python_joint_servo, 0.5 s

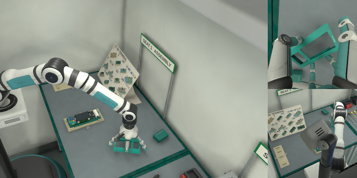R joints 34 59 66 0 55 -93, 623 -383 63, 1 0 -100, 53 85 0, 89, tips 0 -53 147, 101 -33 138, 31 42 147, -30 42 147, -102 -33 138. Torso joints 697. Base. Camera 182 -1125 1182, 40 66 -64, 88 -46 7
arm.servo_j([0.600, 1.023, 1.146, 0.005, 0.966, -1.618])
arm.gripper.move(0.089)
arm.move_thumb(0.000, -0.053, 0.147)
arm.move_index(0.101, -0.033, 0.138)
arm.move_middle(0.031, 0.042, 0.147)
arm.move_ring(-0.030, 0.042, 0.147)
arm.move_little(-0.102, -0.033, 0.138)
torso.move(0.697)
base.move(0.000, 0.000, 0.000)

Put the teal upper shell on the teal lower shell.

arm.servo_j([0.527, 0.795, 1.547, -0.003, 0.795, -0.871])
arm.gripper.move(0.073)
arm.move_thumb(0.000, -0.049, 0.146)
arm.move_middle(0.029, 0.040, 0.146)
arm.move_ring(-0.028, 0.039, 0.146)
arm.move_little(-0.101, -0.033, 0.138)
